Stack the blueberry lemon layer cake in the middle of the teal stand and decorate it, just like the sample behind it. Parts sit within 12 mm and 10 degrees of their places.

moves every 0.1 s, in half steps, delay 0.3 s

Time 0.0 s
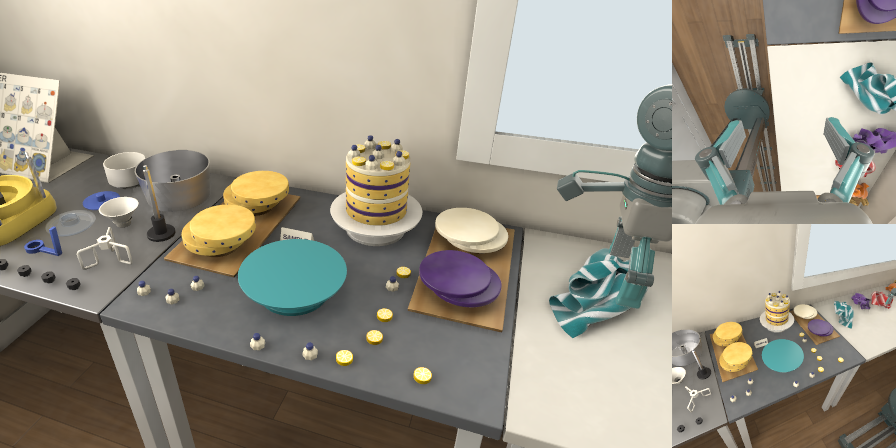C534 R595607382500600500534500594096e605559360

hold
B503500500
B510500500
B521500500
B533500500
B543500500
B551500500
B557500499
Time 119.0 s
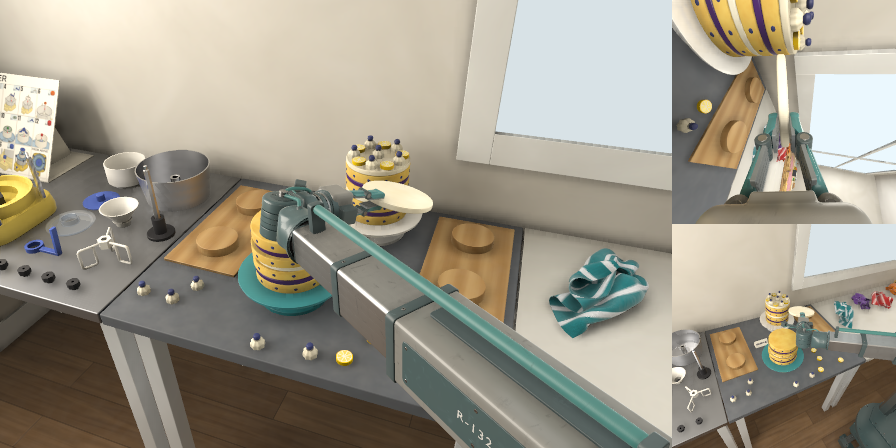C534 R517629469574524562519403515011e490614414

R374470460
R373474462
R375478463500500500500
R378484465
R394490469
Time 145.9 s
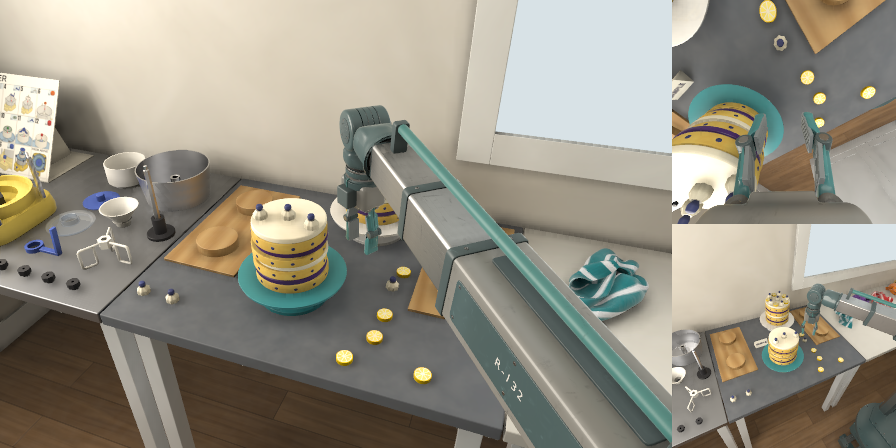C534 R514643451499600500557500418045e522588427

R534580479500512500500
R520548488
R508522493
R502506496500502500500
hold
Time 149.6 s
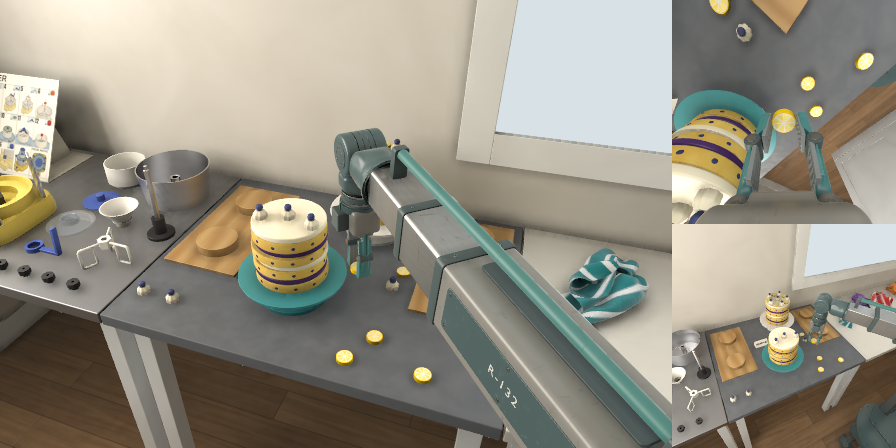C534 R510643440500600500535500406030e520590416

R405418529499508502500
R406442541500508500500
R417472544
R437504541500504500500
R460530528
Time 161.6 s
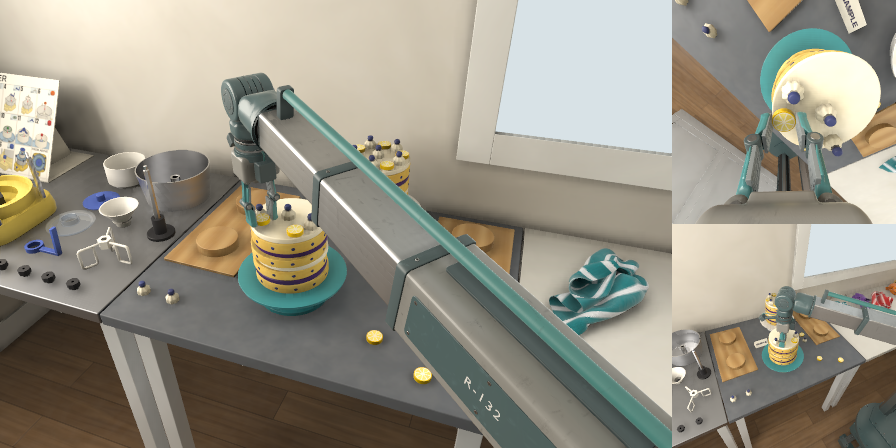C534 R465629454500600500582500557030e478575433

hold
R500500500500500500515
hold
hold
hold
hold
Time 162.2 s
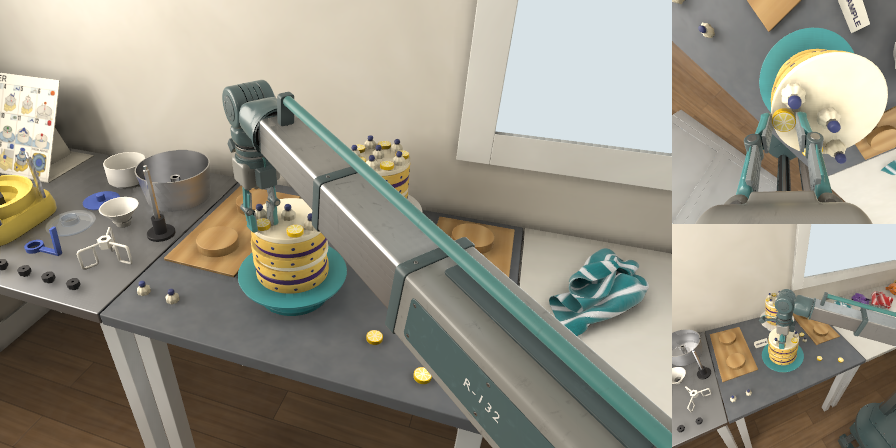C534 R465631454500600500582500557031e478577433

hold
R500490500
R500470500
R506454494500502500500
R516450483500506500500
R538464466500512500500
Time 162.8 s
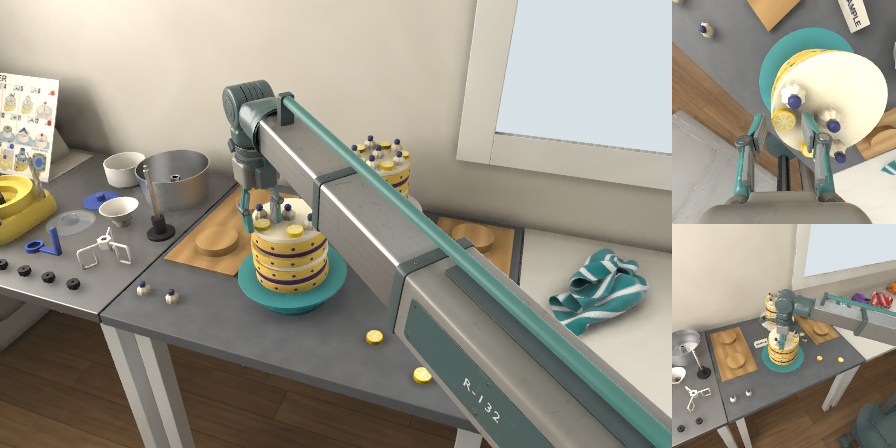C534 R465631454500600500582500557045e478577433

R566486444500518500500
R590514430500524500500
R604540424500528500500
R605564431498530499500
R602580441498532499500
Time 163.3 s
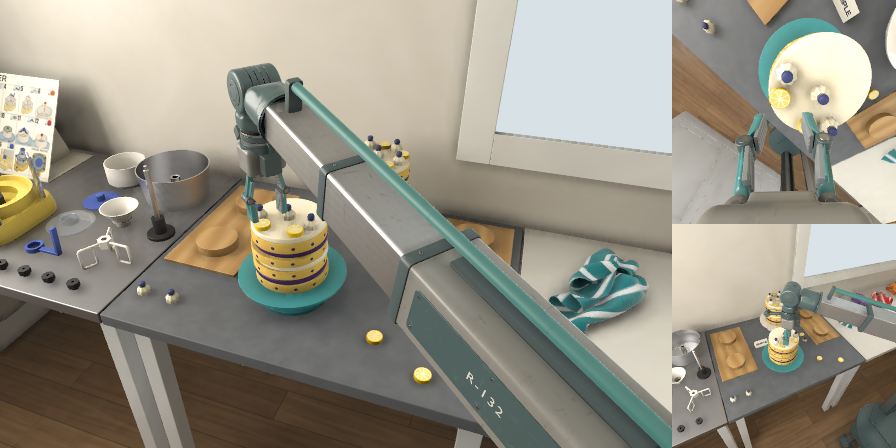C534 R470623450500600500586499552045e483570429

R597592450500532500500
R595600458500534500500
R592606463500534500500
R590610471500534500500
R588612475500534500500
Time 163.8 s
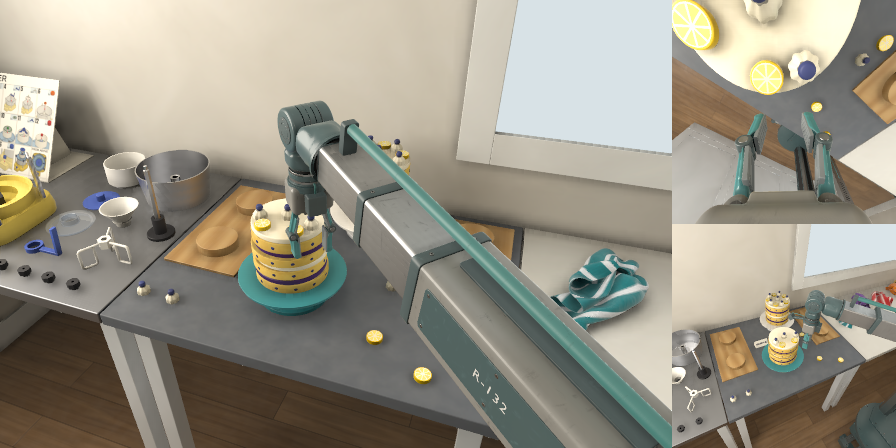C534 R492635436500600500595500532045e503582414

R586612480500534500500
R576600484500530500500
R560582489500524500500
R540554492500516500500
R522528496
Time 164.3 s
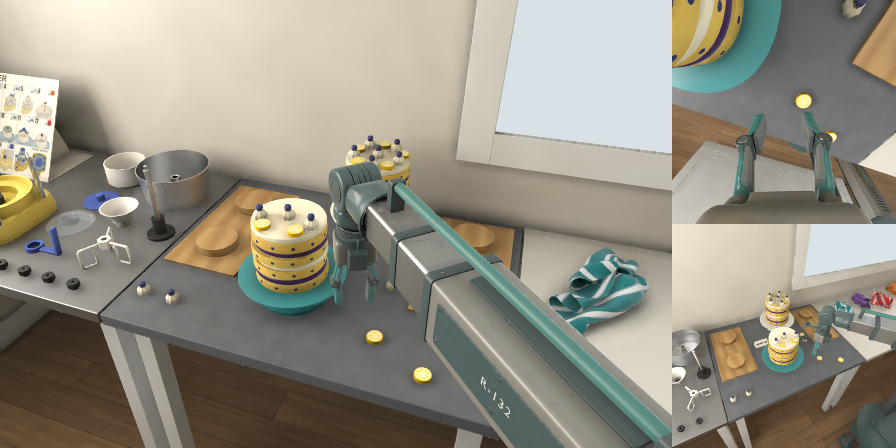C534 R510658430500600500600500508045e520601407

hold
hold
hold
R501524498
R501546498501500498500
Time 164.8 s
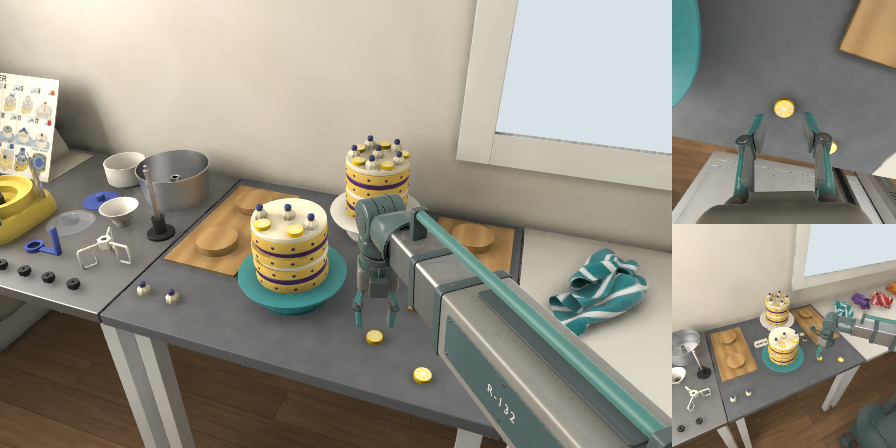C534 R519670428499600500600501497045e527610405

R501556498
R501550498
R501532498
hold
hold
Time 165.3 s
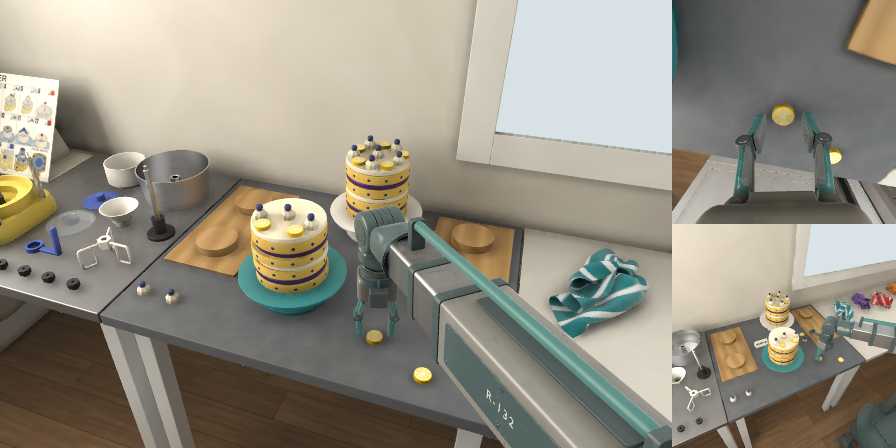C534 R519676428500600500600500497045e527615404

hold
hold
R500500500500500500484
hold
hold
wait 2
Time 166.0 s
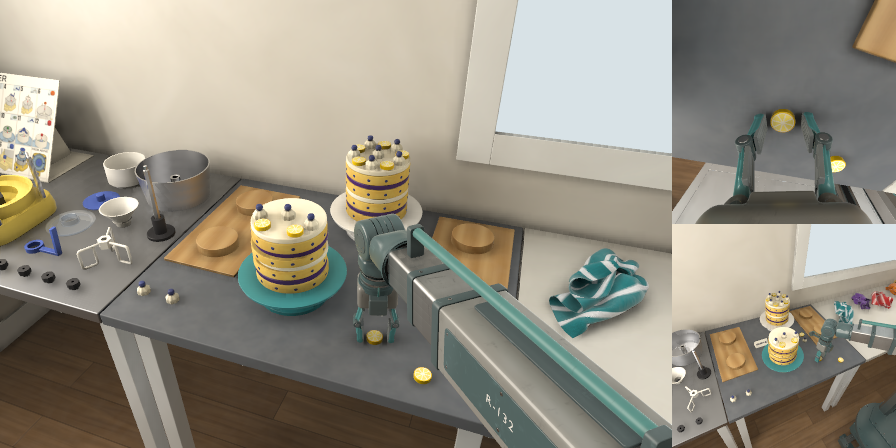C534 R519679428500600500600500497045e527618404

hold
R500490500
R499470502
R496442512
R491414525
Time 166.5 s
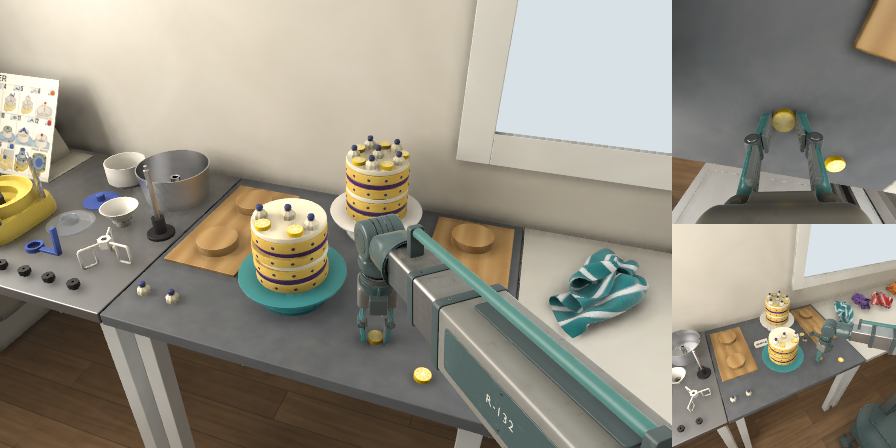C534 R519679428500600500600500497030e527618404

R486392540
R482380551
R476374558
R472374562
R465376565
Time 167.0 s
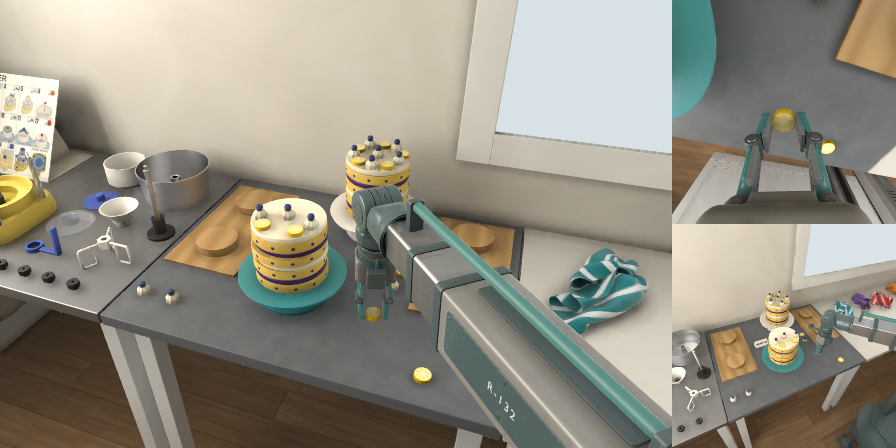C534 R518664432500600500600500497030e526608407

R460378567
R452382569
R444388572
R431402574
R420420573
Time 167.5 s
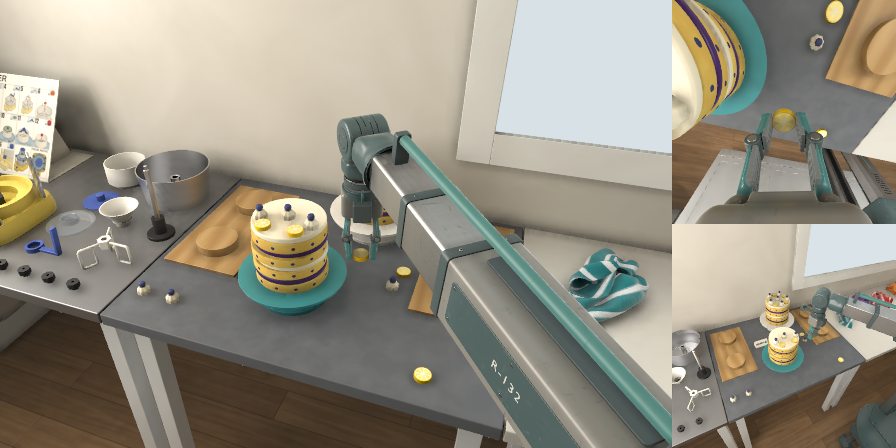C534 R511638445500600500600500497030e520586420

R416450564
R424484548499498502500
R446520530
R469546515
R488554505
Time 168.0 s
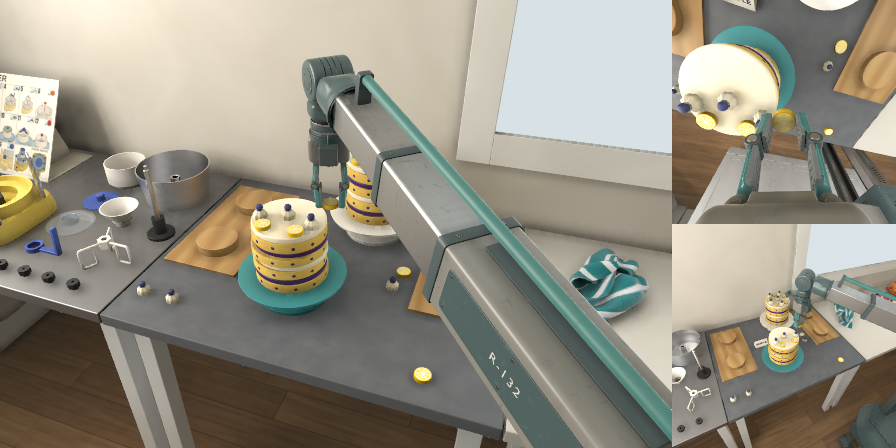C534 R496621459500600500600500497030e507569435

R497548501
R500534500
hold
hold
hold
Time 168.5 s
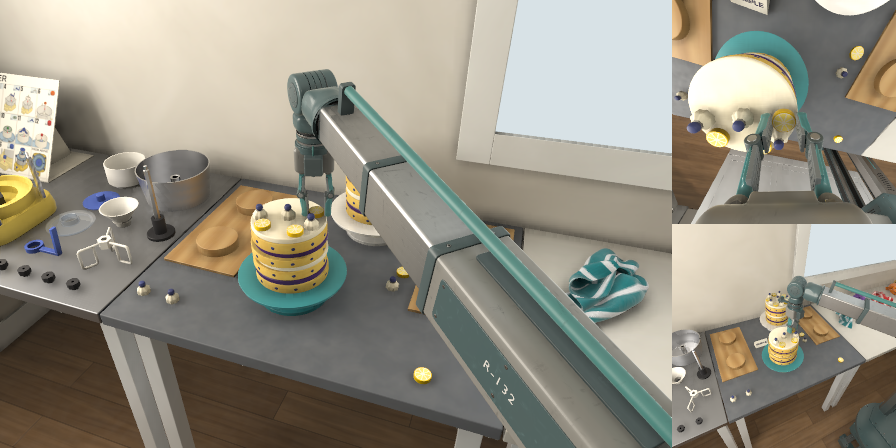C534 R491630462500600500600500498030e501575440

R500500500
hold
R500500500500500500511
hold
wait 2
R500496500
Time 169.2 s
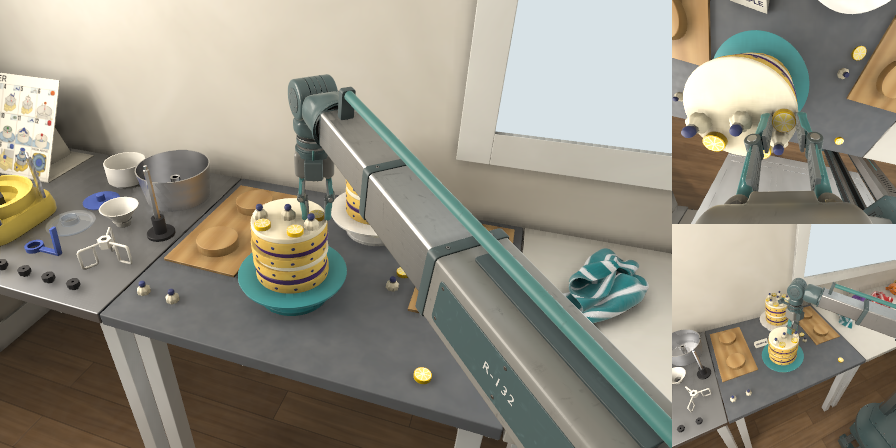C534 R491631462500600500600500498031e501577440

R500480500
R502462501
R512452499500498500500
R530458500500494500500
R562484503500490500500
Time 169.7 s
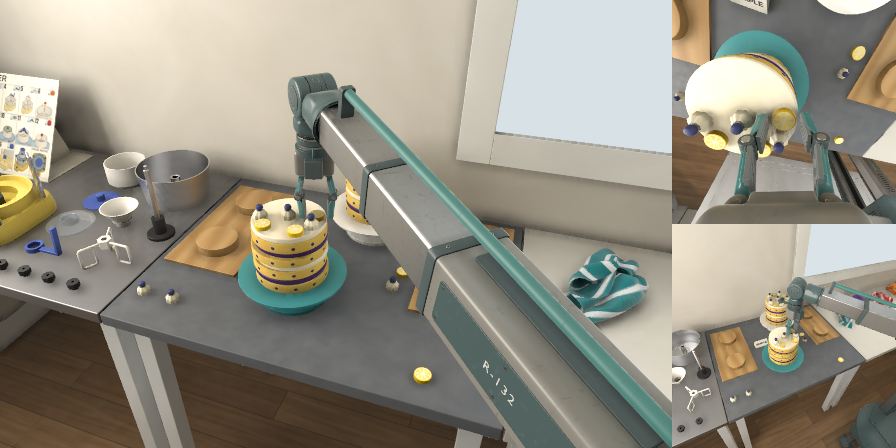C534 R491629462500600500600500498041e501577440

R589512507499488502500
R603548507499488502500
R602576509500488500500
R592600510501490498500
R580612511501490498500
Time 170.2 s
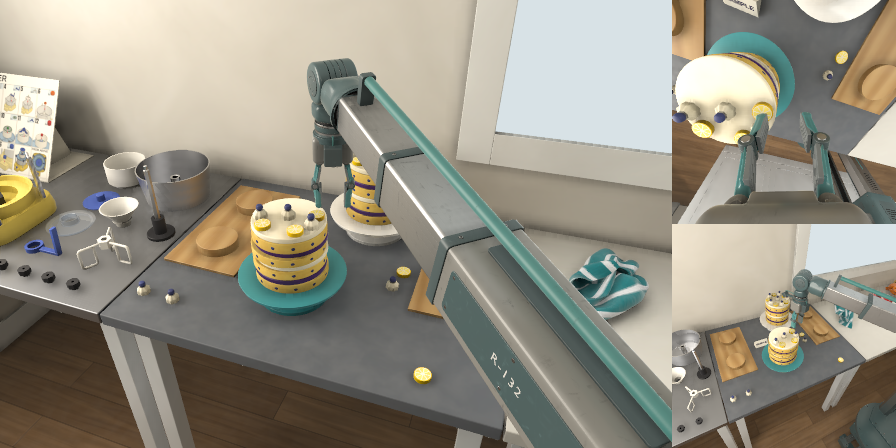C534 R501625463499600500600501503041e509572440

R571620511
R565624510501494498500
R562624508
R560620507501496498500
R552602505
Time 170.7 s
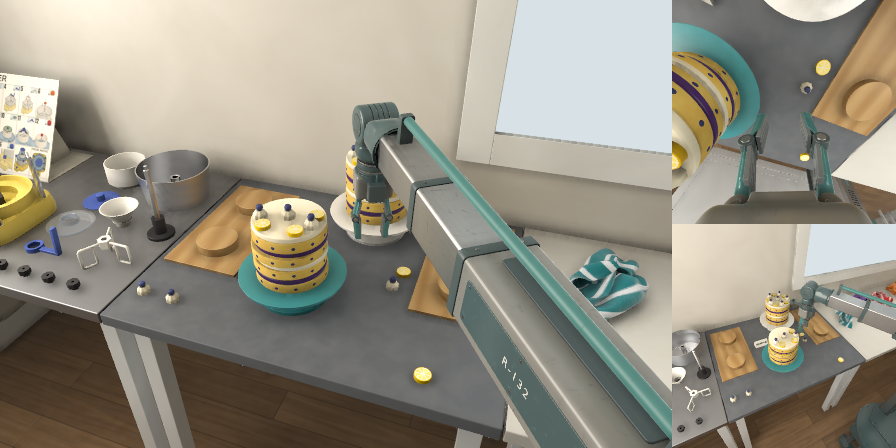C534 R519646465499600500600501510041e525589441

R539578503
R524546502500498500500
hold
hold
hold
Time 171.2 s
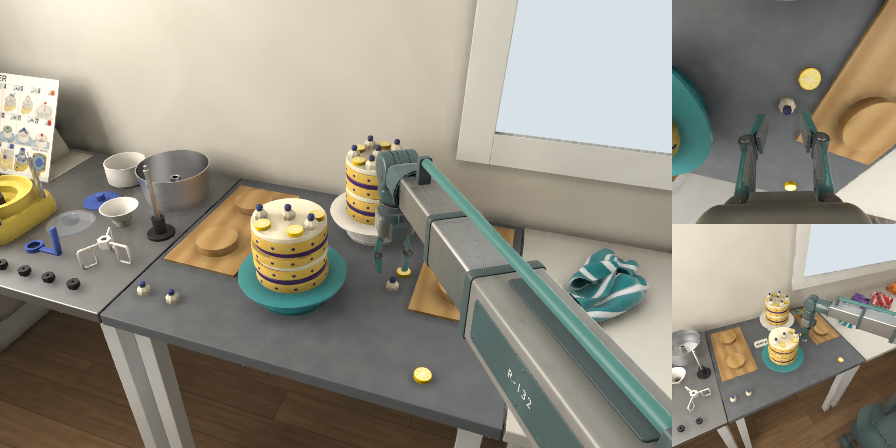C534 R530668466500600500599500512041e535609442

hold
R500520500501500498500
R501540498
R501552498
R501548498
R501532498
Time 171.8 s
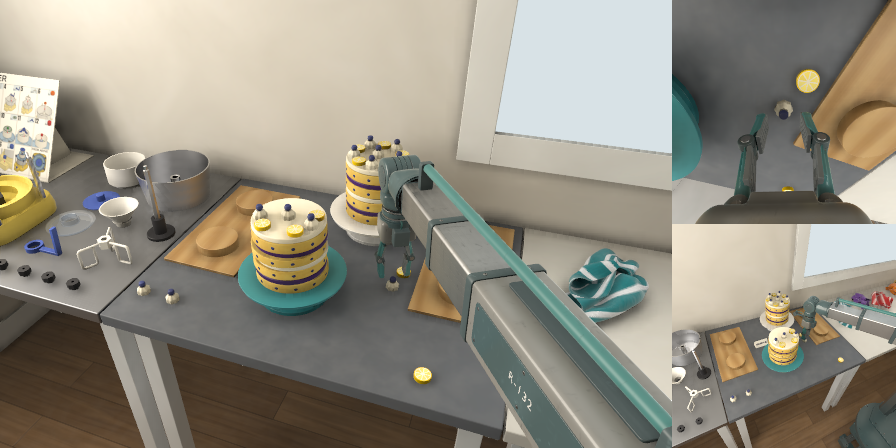C534 R531671466500600500599500513041e536611442

hold
hold
hold
hold
R500500500500500500484
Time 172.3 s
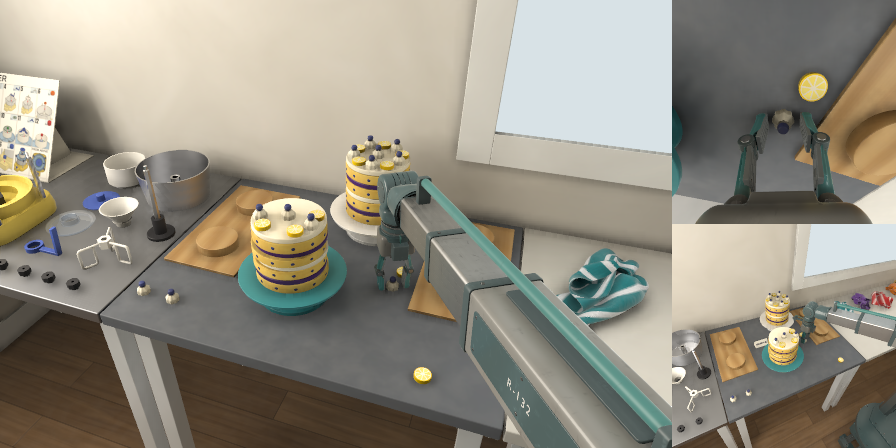C534 R531679466501600500599499513041e536618441

hold
hold
hold
hold
hold
R500492500
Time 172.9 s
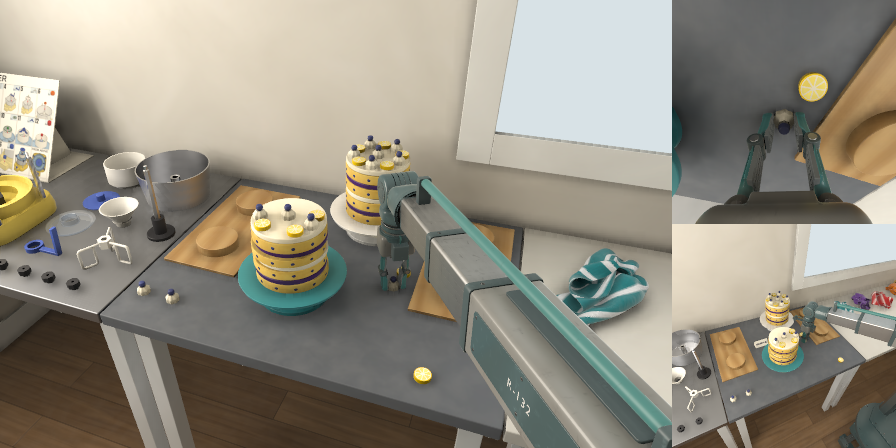C534 R531679466501600500599499513026e536619441

R500478500
R495456502500496500500
R485434503500490500500
R469412506500486500500
R454392505499482502500
R442380507499482502500
R434374508500480500500
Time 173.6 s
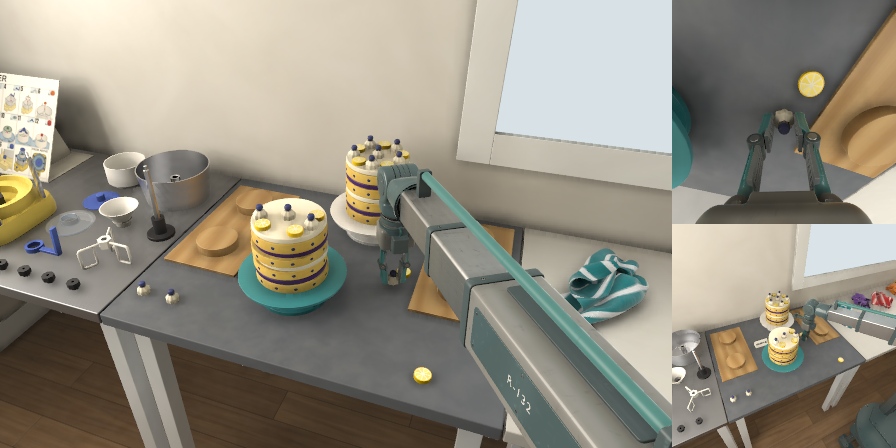C534 R530673466500600500599499514026e535613441

R429376510500480500500
R425378510500478500500
R420382510500476500500
R412386508500474500500
R405396508498472499500
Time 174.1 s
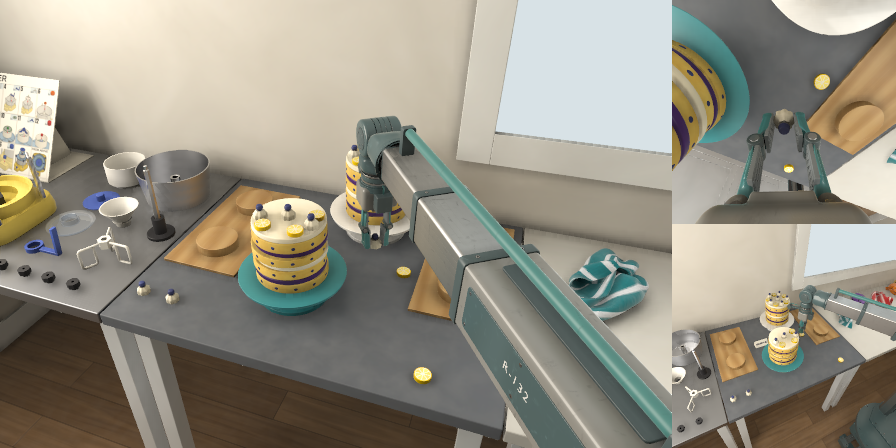C534 R519649468500600500596500528026e525593443

R395408510497468501500
R400436508499470502500
R415470507499474502500
R442506503500482500500
R470538502
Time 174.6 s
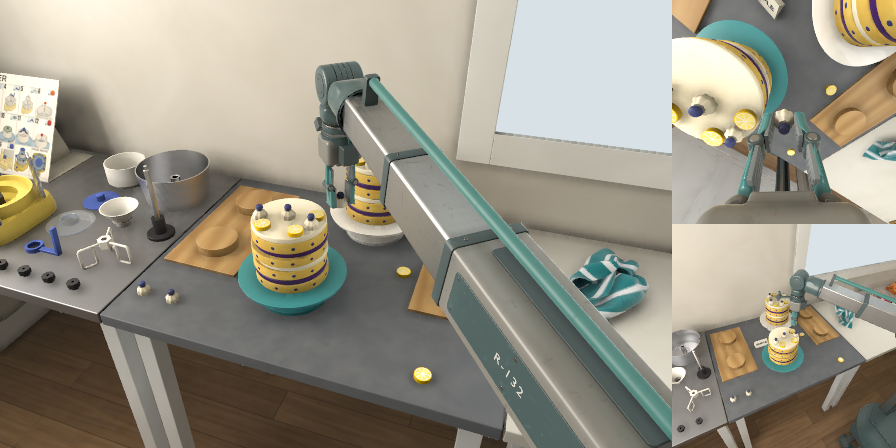C534 R500626469501600500589500545026e509573446

R488550501
R498548499
R500532500
R500516500
hold
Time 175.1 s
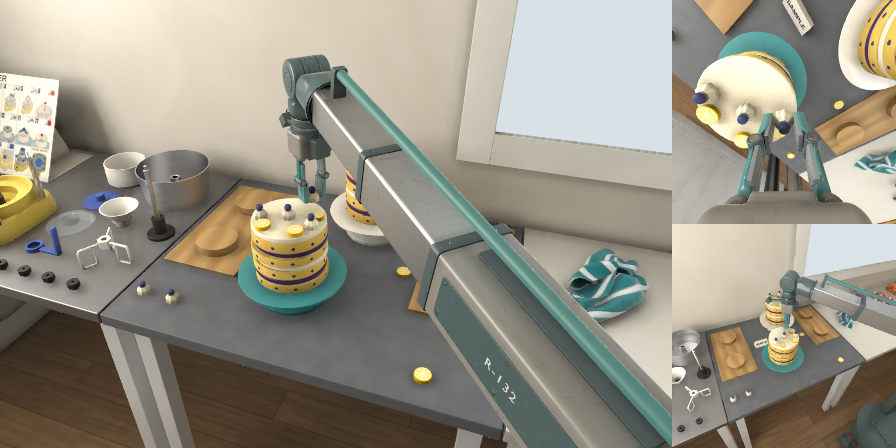C534 R489626470501600500583500556026e498573448

hold
hold
R500500500500500500515
hold
hold
hold
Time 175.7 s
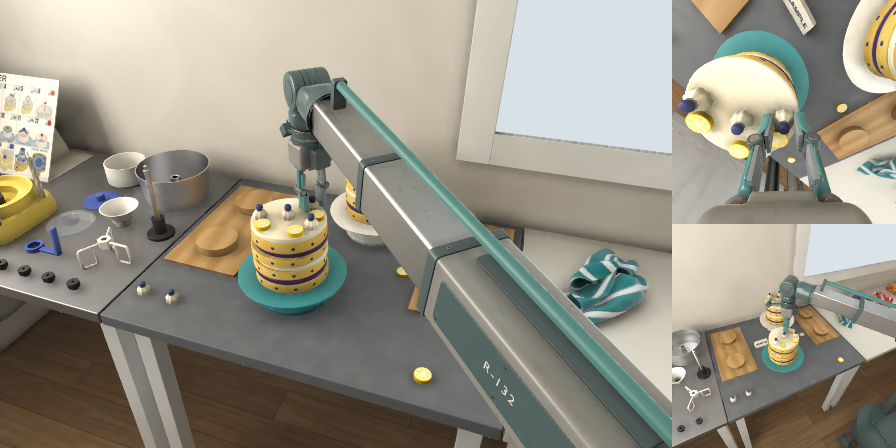C534 R489630470500600500583500556026e498577448

hold
hold
R500490500
R500470500
R495452502
R482444504500498500500
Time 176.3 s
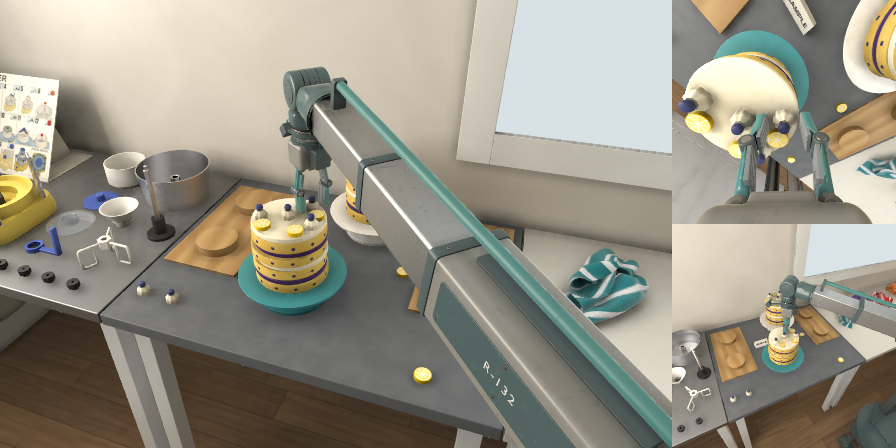C534 R489630470500600500583500556041e498577448

R453450507500496500500
R417464510500494500500
R389484509500490500500
R373504505500488500500
R370526497500484500500
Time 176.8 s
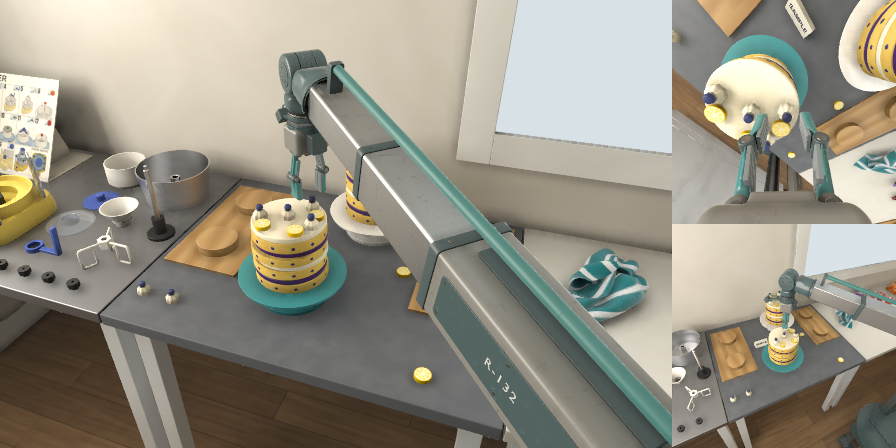C534 R486622471500600500582500557041e496569449

R374544490499482502500
R380560483499478502500
R387572478499476502500
R393580475500474500500
R398586471500474500500
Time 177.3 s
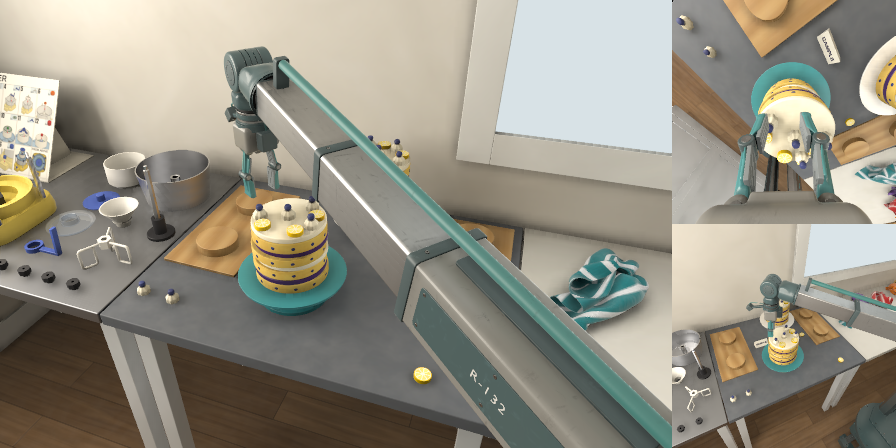C534 R461623472501600500577500564041e474570450

R403590469500472500500
R408594469499470502500
R410598468499468502500
R413600467501468503500
R415600468502468501500
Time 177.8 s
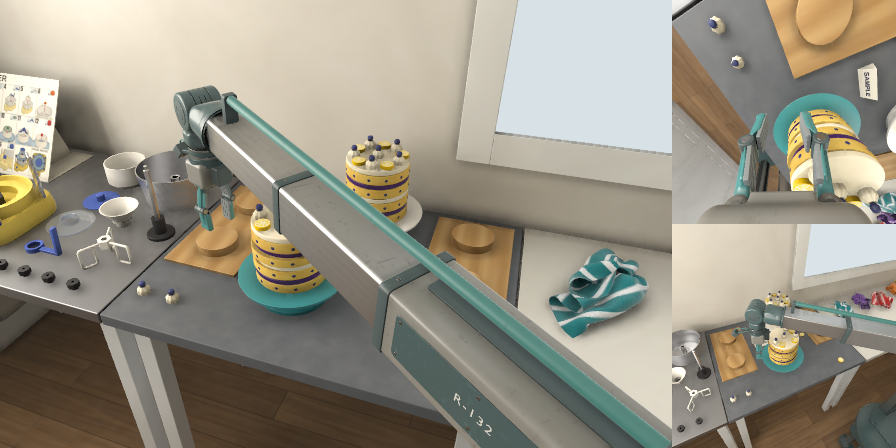C534 R439639467501600499564500577041e453584447

R417598469502468501500
R428588473500470500500
R442570478500476500500
R462546486500482500500
R479524493
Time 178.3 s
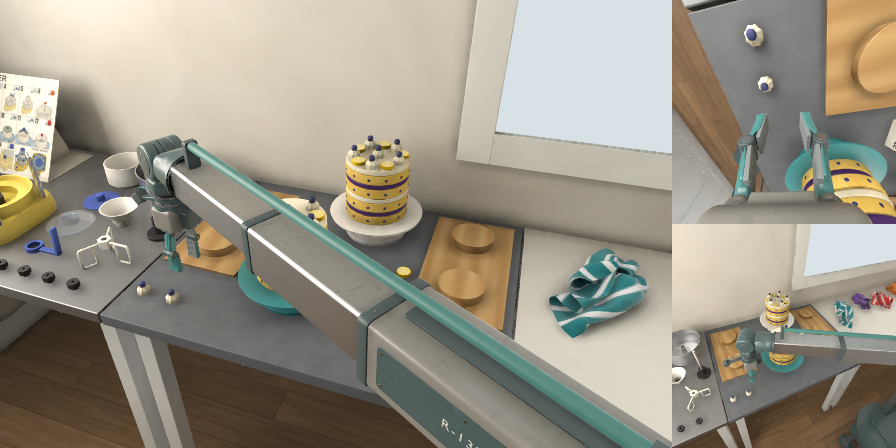C534 R421660460500600500544500590041e437603441

hold
hold
hold
hold
R501520498
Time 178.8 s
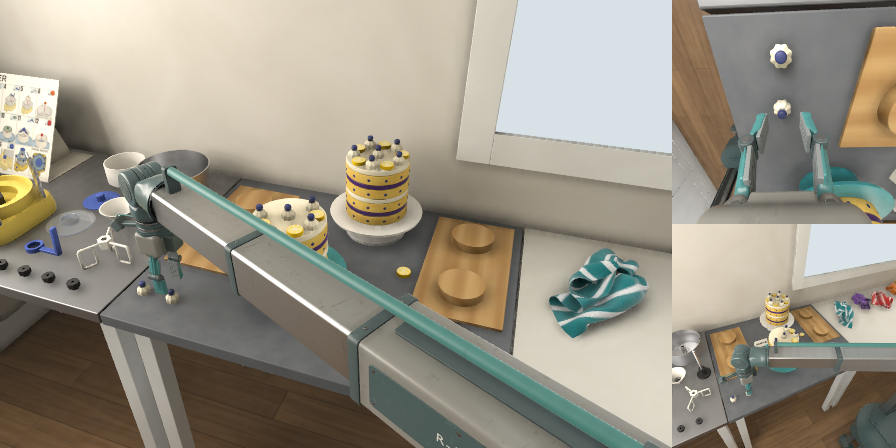C534 R413670457500600500533500594041e429611439

R502538496499502502500
R502550496
R502544496
R501528498
hold
hold
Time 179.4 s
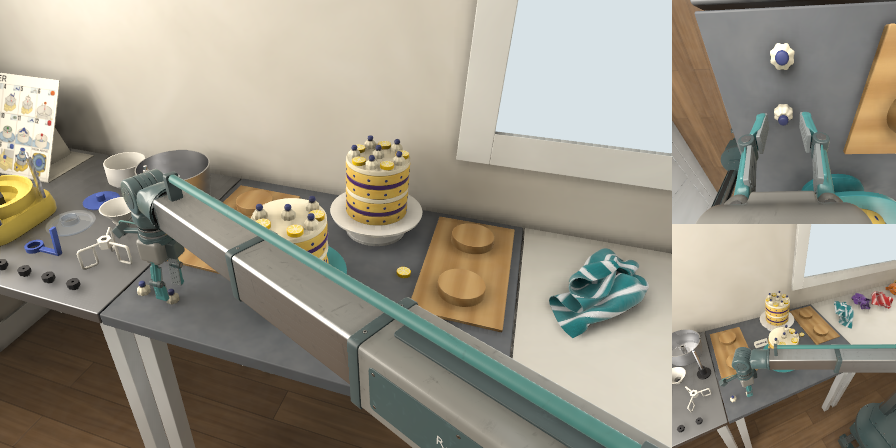C534 R413675457500600499534501594041e430616439

hold
hold
R500500500502500501484
hold
hold
hold
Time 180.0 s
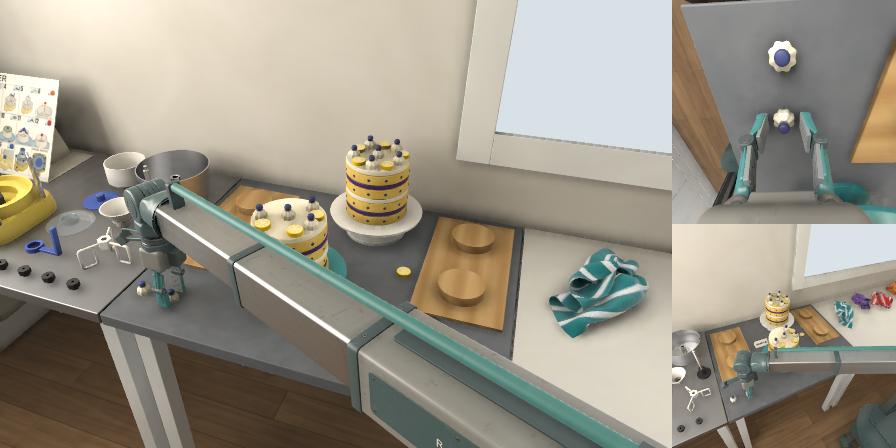C534 R413678457499600499534501594041e430619439

hold
hold
R500490500
R503474499
R513450498
R530430495
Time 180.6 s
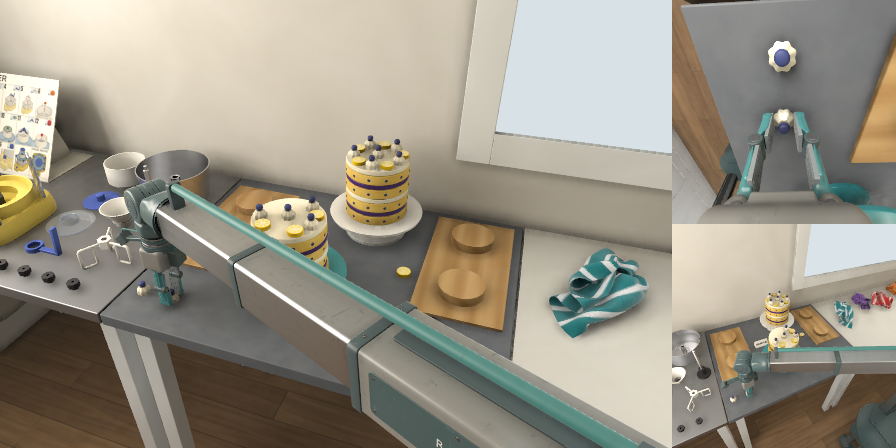C534 R413678457499600500534500594025e430619438

R549410492
R566398490
R578392490
R585392489
R590394489
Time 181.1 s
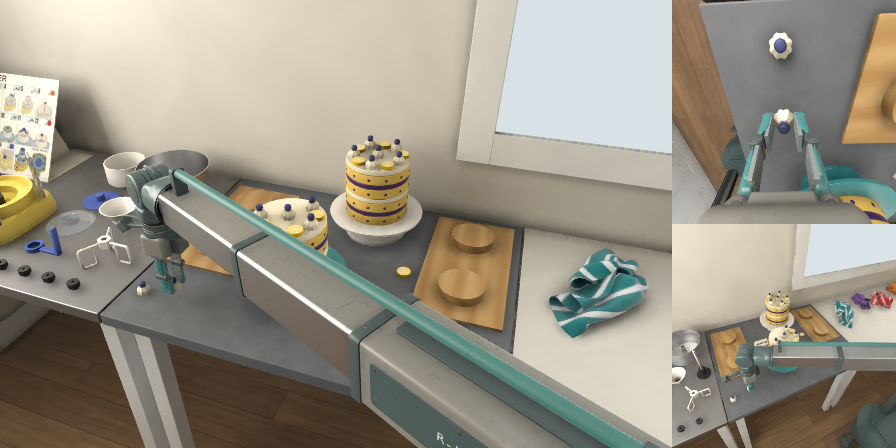C534 R417668456499600500534500594025e434610437

R592396488
R597398488
R600402487
R604408487499500497500
R609412488
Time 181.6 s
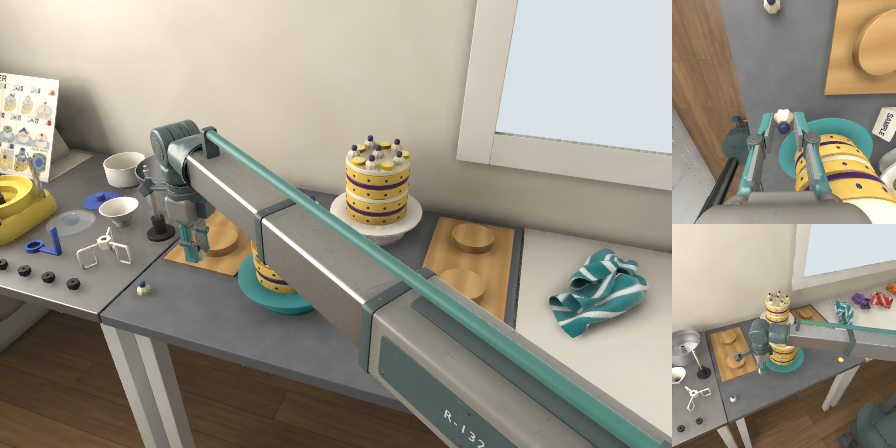C534 R434646454499600500534500594025e451590434

R612422489
R618434488
R608456489
R586484492
R556516496501500498500
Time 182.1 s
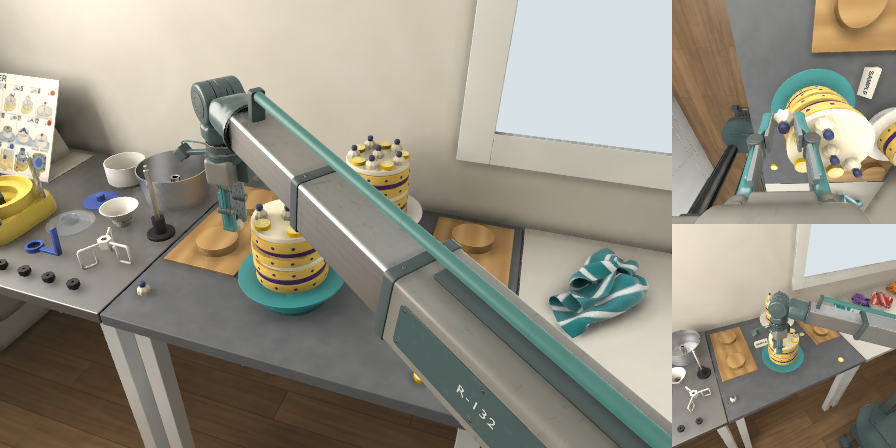C534 R456626451500600500534500594025e470573431

R529542497
R512552499
R502544501
R500530500
R500516500
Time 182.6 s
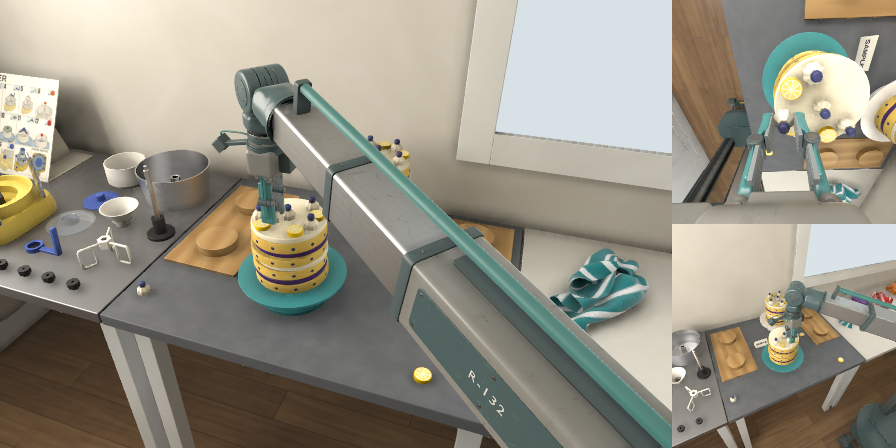C534 R472624449500600500534500594025e485571428

hold
hold
hold
R500500500500500500516
hold
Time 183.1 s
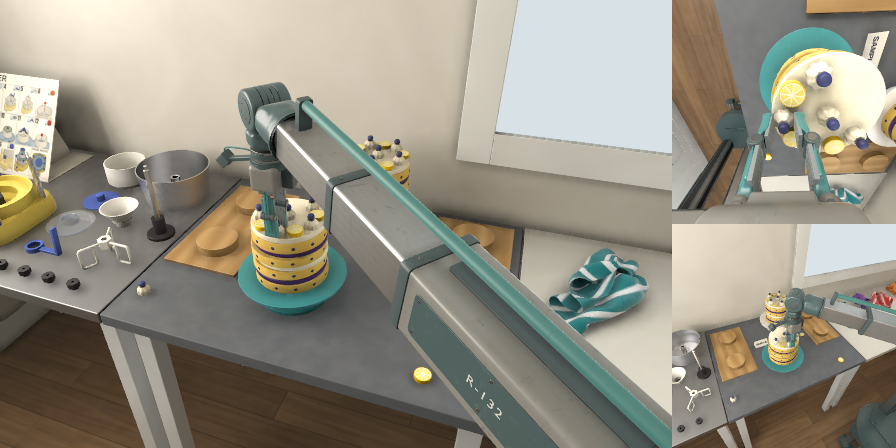C534 R473630449500600501534499594025e485577428

hold
hold
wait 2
R500490500
R500472500
R496458500
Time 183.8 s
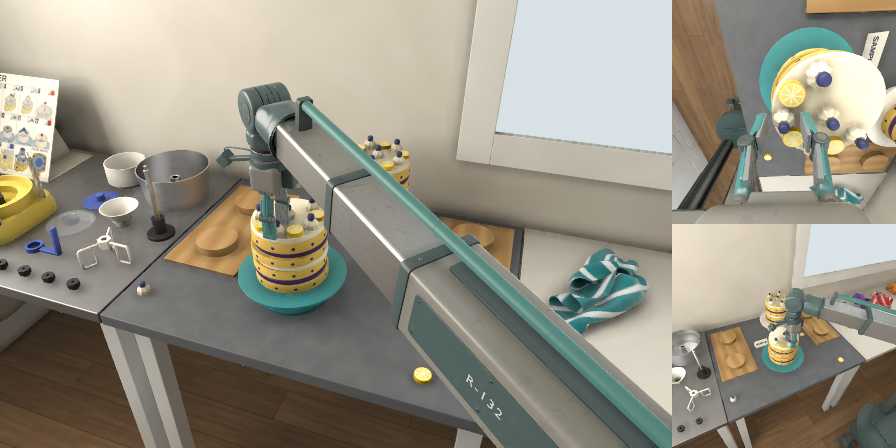C534 R473630449500600501534499594041e485577428

R487454500500496500500
R464466499499494502500
R431486502499490502500
R403512503499488502500
R387538508502486501500
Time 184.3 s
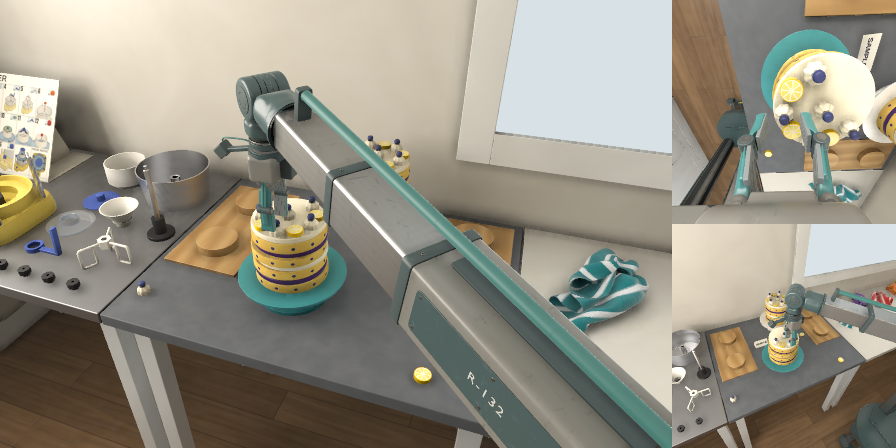C534 R472624449500600501533499594041e485572428

R385556511502486501500
R388570515502484501500
R391578517499482502500
R394582521499480502500
R396582521499478502500
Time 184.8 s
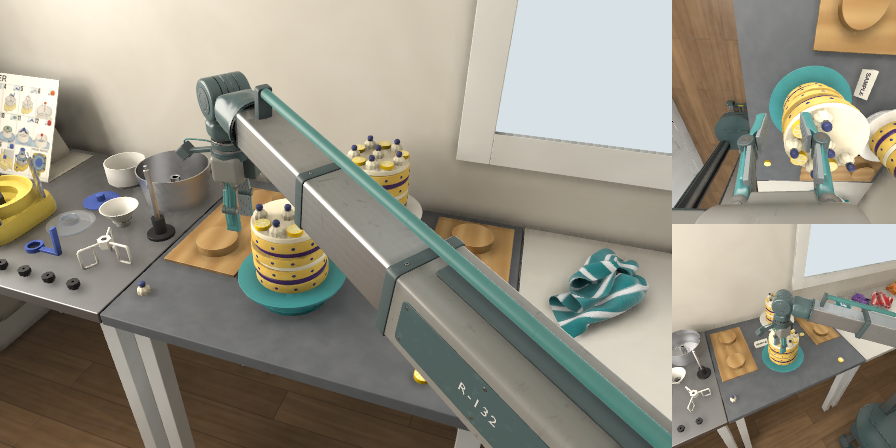C534 R454627450499600501525499597041e469574430

R396582524500476500500
R398582525502476501500
R396582524500474500500
R396580526500472500500
R393578527500468500500
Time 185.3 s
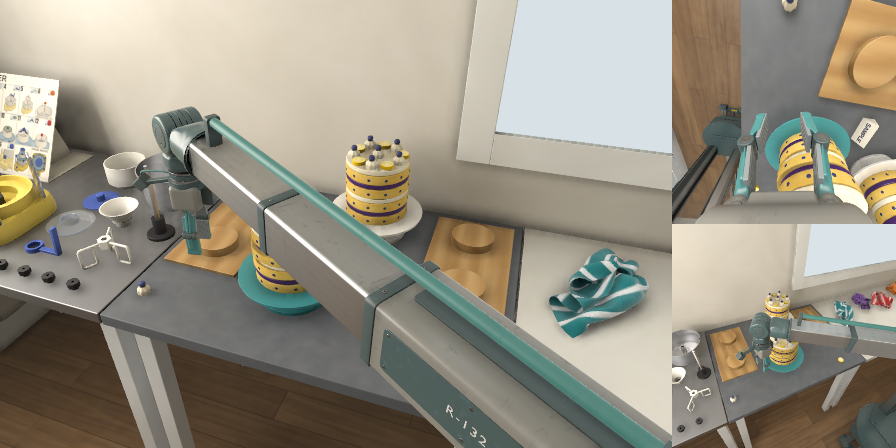C534 R432644455499600500511500599041e448588435

R395574528500466500500
R397572527500464500500
R406560523500466500500
R424546519500472500500
R450530512500482500500
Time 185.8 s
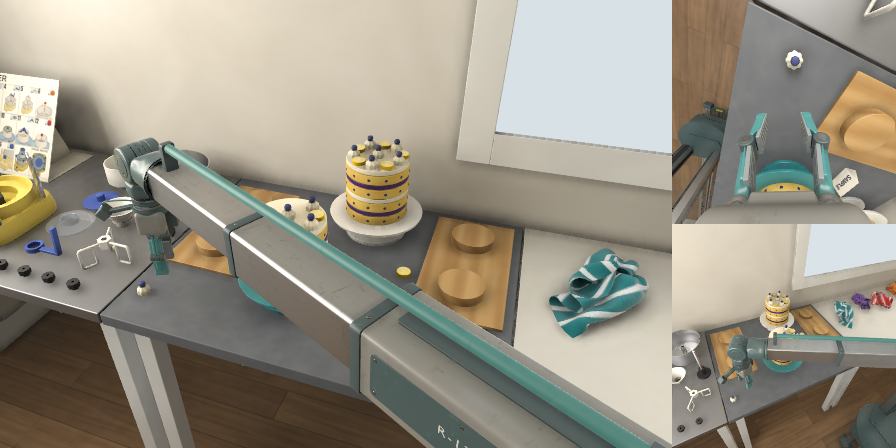C534 R410660460499600500490500600041e427603442

R474514506
hold
hold
hold
R499522497
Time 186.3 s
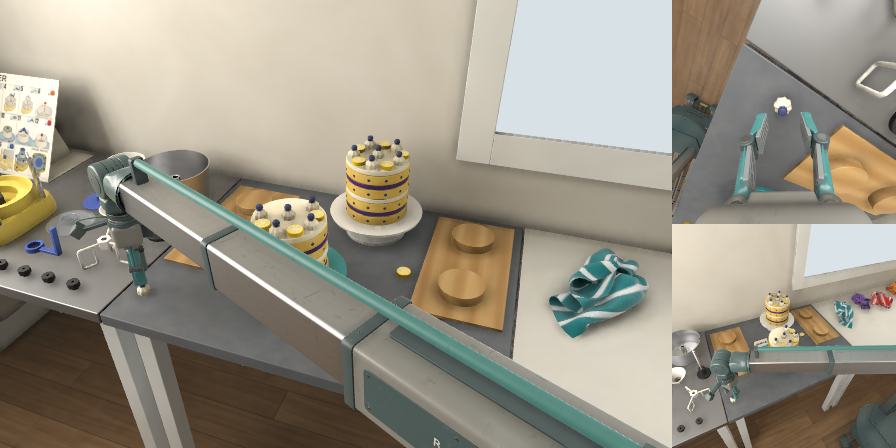C534 R396670464500600500472500596041e413611447

R498542495
R498552495501498498500
R500548496
R501530498
hold
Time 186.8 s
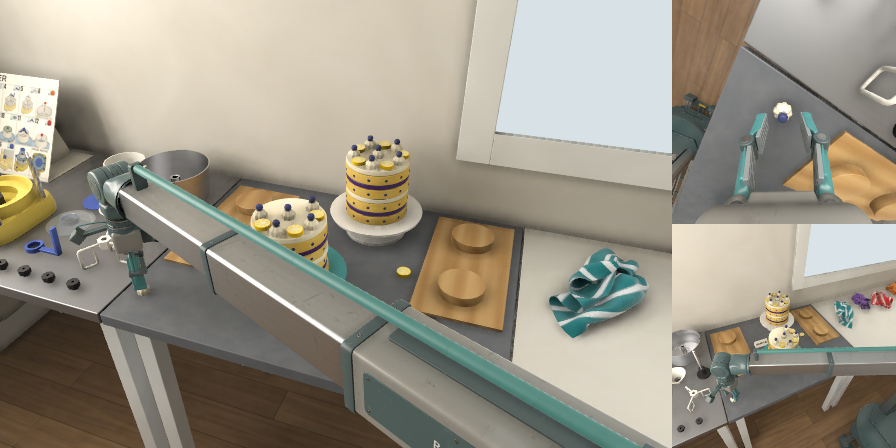C534 R395674464500600500472500596041e413614446

hold
hold
hold
R500500500500500500484
hold
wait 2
